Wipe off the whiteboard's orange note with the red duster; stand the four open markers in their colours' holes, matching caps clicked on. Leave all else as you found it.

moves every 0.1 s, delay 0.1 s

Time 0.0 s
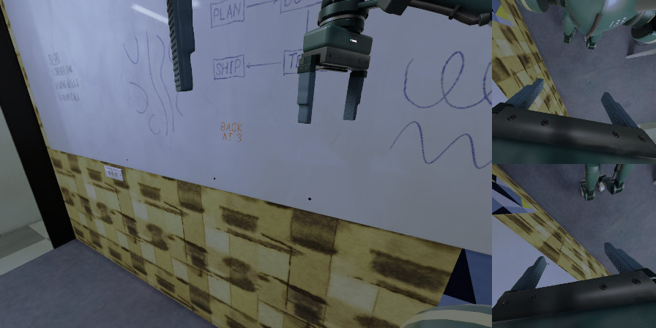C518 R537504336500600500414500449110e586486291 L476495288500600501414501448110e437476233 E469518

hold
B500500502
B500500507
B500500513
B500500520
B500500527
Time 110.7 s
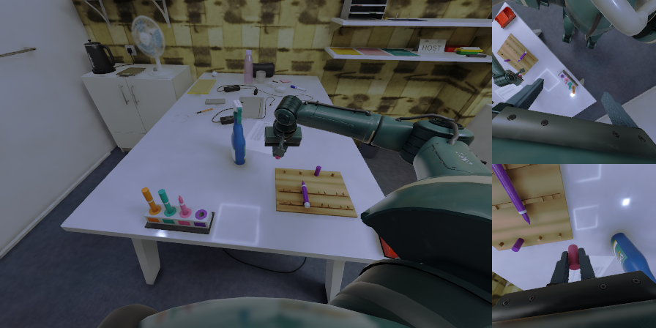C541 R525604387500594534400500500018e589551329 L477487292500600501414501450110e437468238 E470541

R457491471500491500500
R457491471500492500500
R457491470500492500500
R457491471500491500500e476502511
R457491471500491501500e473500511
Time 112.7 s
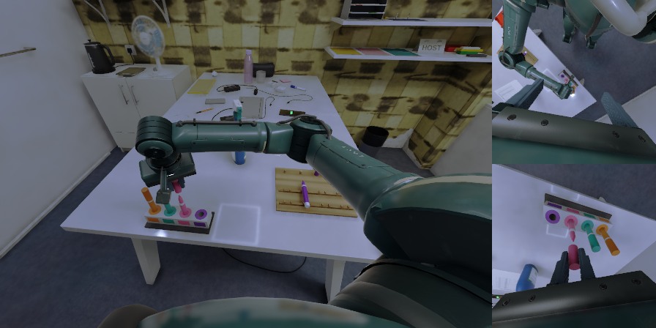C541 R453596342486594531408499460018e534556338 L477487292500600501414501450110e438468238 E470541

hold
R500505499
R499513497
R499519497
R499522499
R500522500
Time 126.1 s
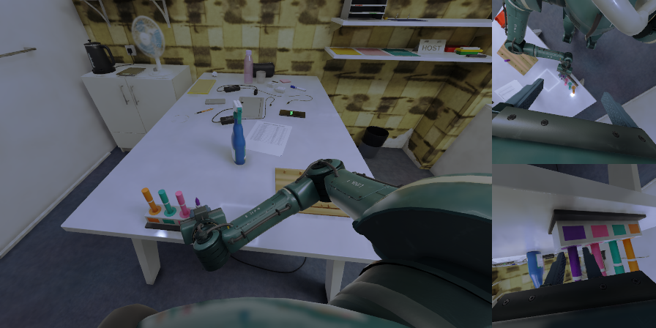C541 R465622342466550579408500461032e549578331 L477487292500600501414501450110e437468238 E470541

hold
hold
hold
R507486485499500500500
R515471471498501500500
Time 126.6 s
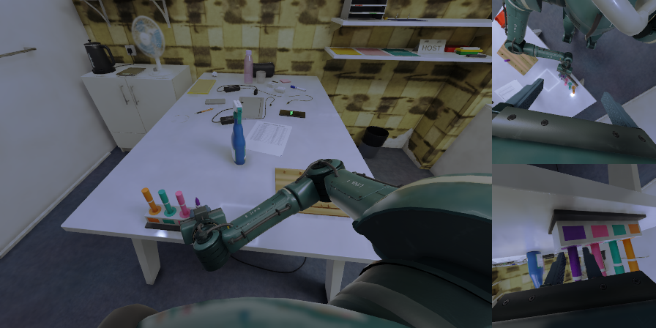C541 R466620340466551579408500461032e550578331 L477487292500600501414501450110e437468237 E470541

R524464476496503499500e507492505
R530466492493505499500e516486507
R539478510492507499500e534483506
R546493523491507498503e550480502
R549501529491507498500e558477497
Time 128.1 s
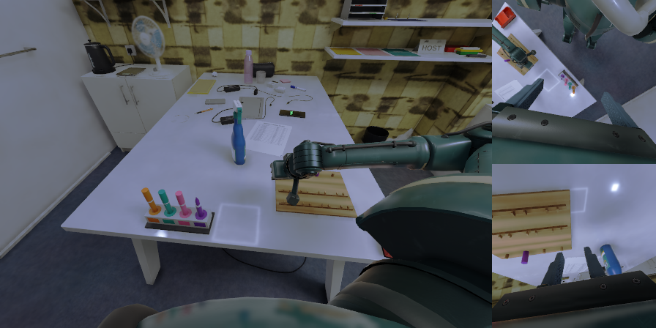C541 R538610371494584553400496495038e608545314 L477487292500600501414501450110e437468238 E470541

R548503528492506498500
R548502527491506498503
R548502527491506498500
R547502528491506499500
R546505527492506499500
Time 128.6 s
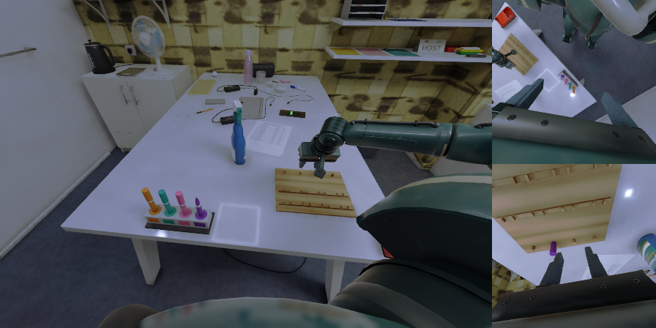C541 R562611384500591541400498505041e611541310 L477487292500600501414501450110e437468238 E470541

R536519522493505498500
R524531515495503498500
R512524508498502499500
hold
hold
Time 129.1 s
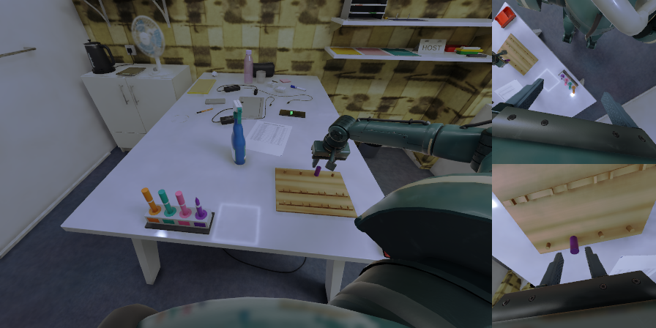C541 R573620392504594534401500511041e609544313 L477487292500600501414501450110e437468237 E470541

hold
R499513504500500500495
R499525507
R500527508
R501521507
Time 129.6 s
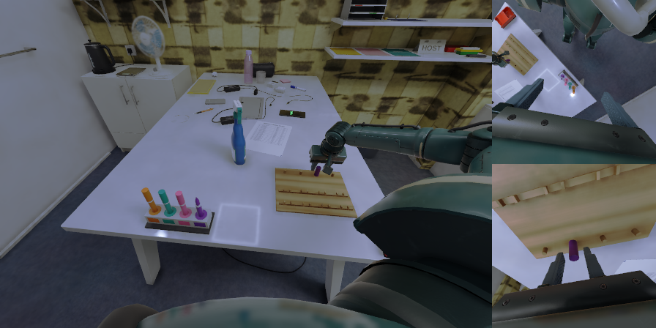C541 R573629394504594534401500511036e606548316 L477487292500600501414501450110e437468237 E470541

R501512504e494502507
hold
hold
R500500499500500500464
hold
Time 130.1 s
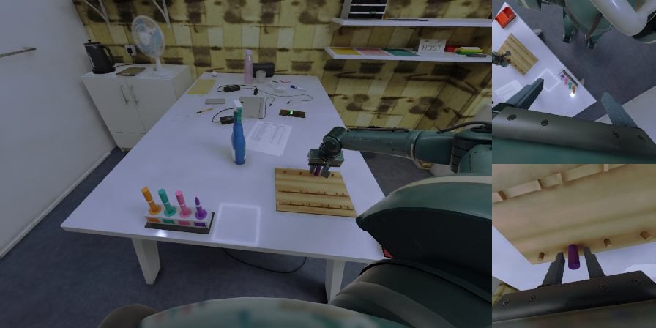C541 R573631395504594534401500511034e605548317 L477487292500600501414501450110e437468238 E470541

hold
hold
hold
hold
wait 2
R500484500
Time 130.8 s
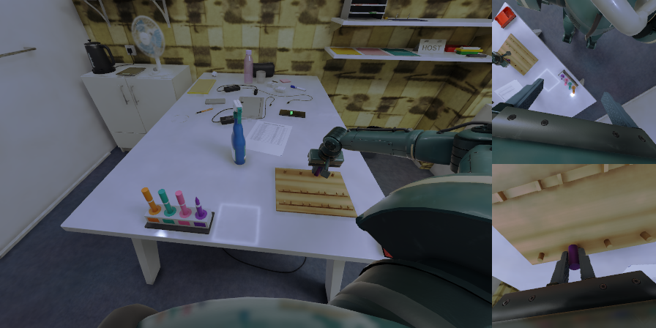C541 R573631395504594534401500511018e605548317 L477487292500600501414501450110e437468238 E470541

R500467500
R498455499
R493451497500499500500
R480459490500497500500
R466471482499494500500
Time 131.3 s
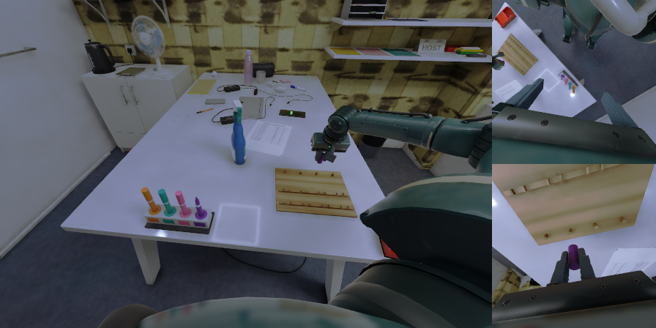C541 R567608392502594534400500508018e609543313 L477487292500600501414501450110e437468238 E470541

R457482477500493500500
R454488476500493500500
R453492475500493500500
R452492475500492500500
R452493474500492500500
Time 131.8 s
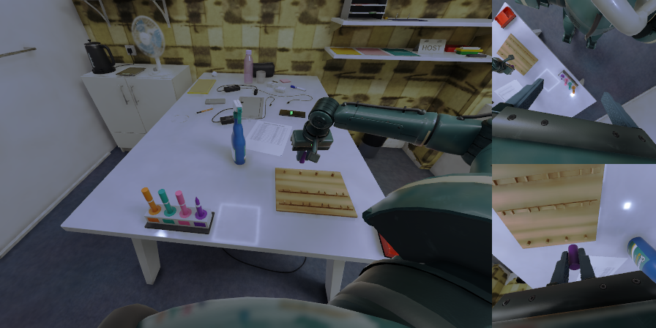C541 R545602380499594535400500495018e606544317 L477487292500600501414501450110e437468238 E470541

R453493474499492501500
R452492474499492501500e481502518
R453492475500493500500e479503519
R453492475500493500500
R452492474500492500500
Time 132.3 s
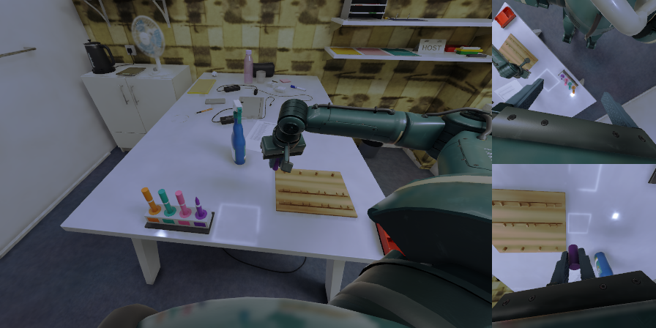C541 R520598366494594534402500481018e595546326 L477487292500600501414501450110e437468238 E470541

R452492474500492500500
R452492474500492501500
R453492475500492501500e462504518
R453492474500492500500e458500518
R453493475500493500500
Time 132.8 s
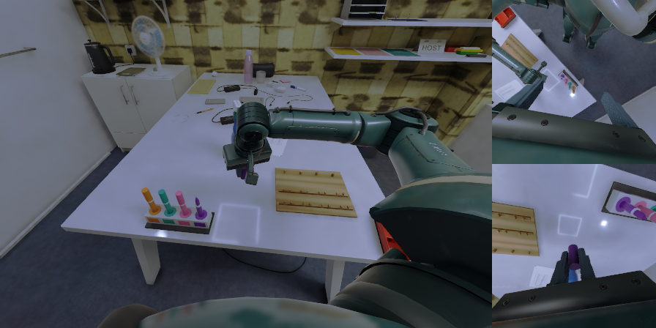C541 R494594351489594533406500467018e575549337 L477487292500600501414501450110e437468238 E470541

R451494476499494500500
R450495481500496501500
R452498485500497501500
R461508489
R474517494
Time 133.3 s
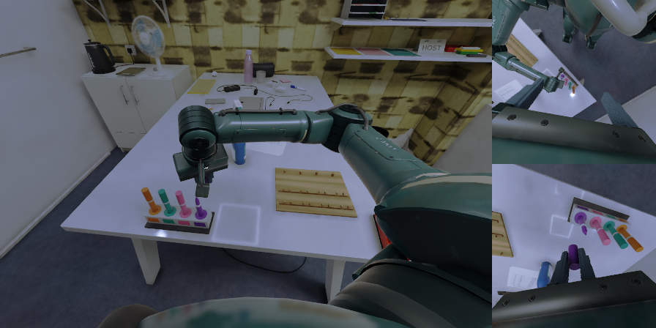C541 R469593342486594531408500460018e549551341 L477487292500600501414501450110e438468238 E470541

R487514497
hold
hold
hold
R499509499
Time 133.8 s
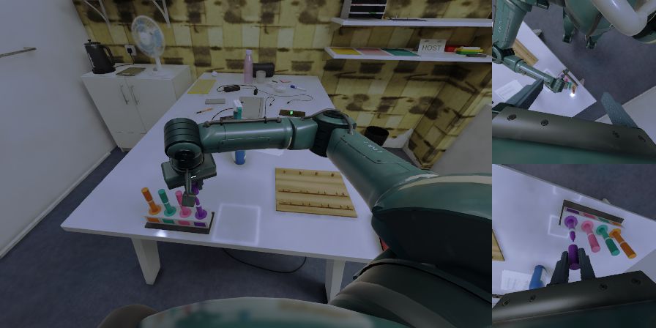C541 R466596341486594531408499460018e546553340 L477487292500600501414501450110e437468238 E470541

R499518497e499504499
R500522497e501505499
R500521499e501509498
R500521500
R500519500
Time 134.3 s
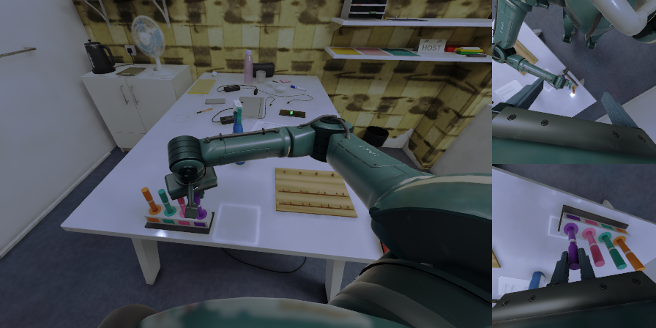C541 R465607340486594531408500460018e546557339 L477487292500600501414501450110e437468238 E470541

R500519499
R500522499
R501524500
R501521500
R501507499
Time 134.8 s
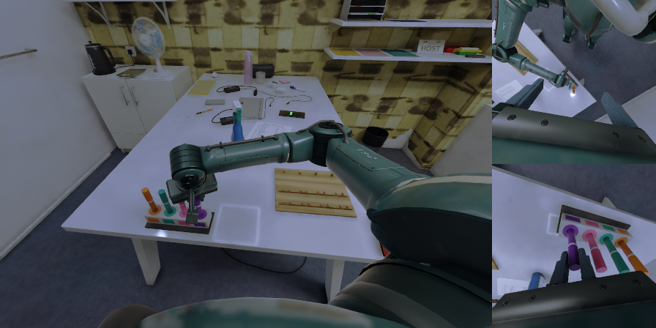C541 R465609341485593534408499461019e546559340 L477487292500600501414501450110e437468238 E470541

R501492499
R501489499
hold
R500497498
hold
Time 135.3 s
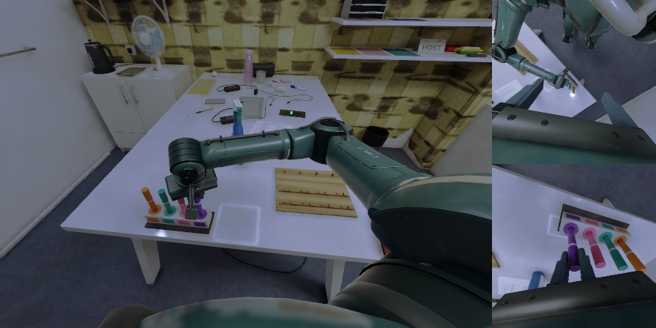C541 R465606341486594532408500460018e546557339 L477486292500600501414501450110e438468238 E470541

R500500498
R500505498
R500509498499500499516
R500508498
hold
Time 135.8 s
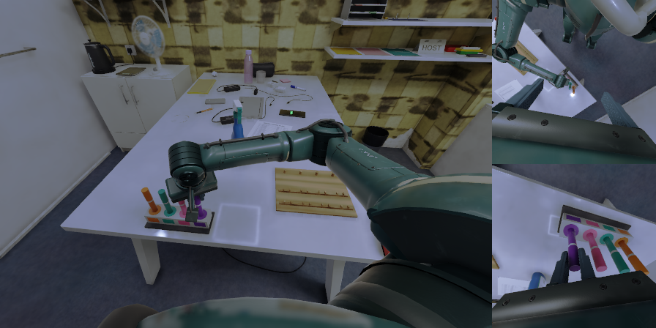C541 R465608340487594532408500460028e546559339 L477487292500600501414501450110e437468238 E470541

hold
hold
hold
hold
hold
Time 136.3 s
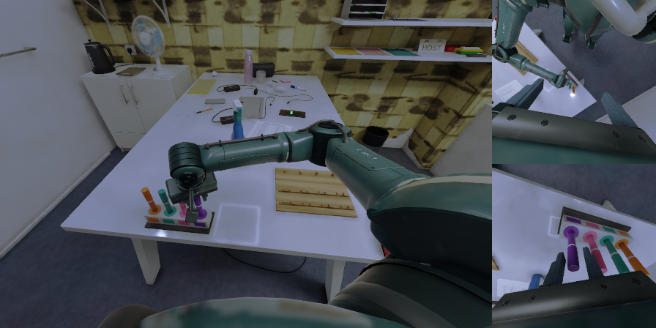C541 R465608340487594531408500460034e546559339 L477487292500600501414501450110e437468238 E470541

hold
R503479494e502488503
R507460486500500501516e503479505
R510460479e503483504
R512474474500500500528e501491502
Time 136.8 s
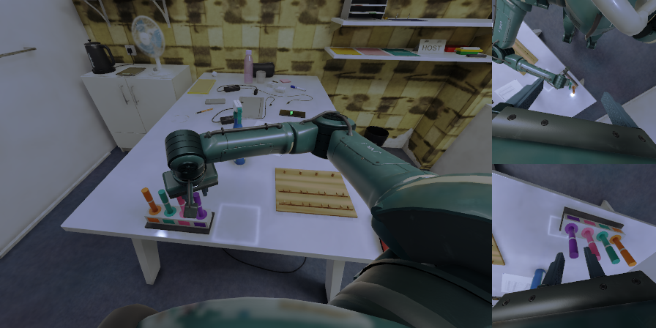C541 R468596335486594531408499460046e547553341 L477487292500600501414501450110e437468238 E470541

R511482474
R511487474499500499524
R511489475e497493501
R510490477500500500500e497484502
R506494486e499486502
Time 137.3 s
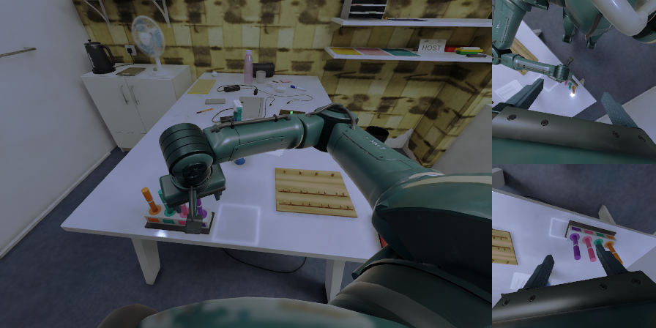C541 R474589321486594531408500460079e546548341 L477487292500600501414501450110e437468238 E470541

R502498495e500494501
hold
hold
R500500500
hold
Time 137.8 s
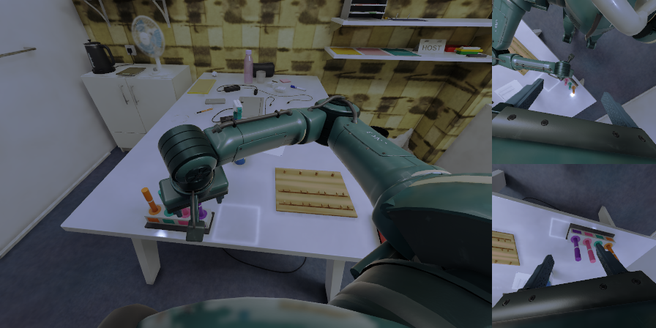C541 R475588320486594531408500460079e546546341 L477487292500600501414501450110e437468238 E470541

hold
hold
hold
hold
hold
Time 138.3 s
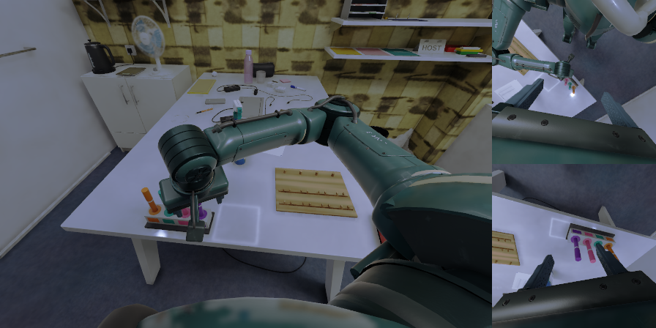C541 R475588320486594531408500460079e546546341 L477487292500600501414501450110e437468238 E470541

done
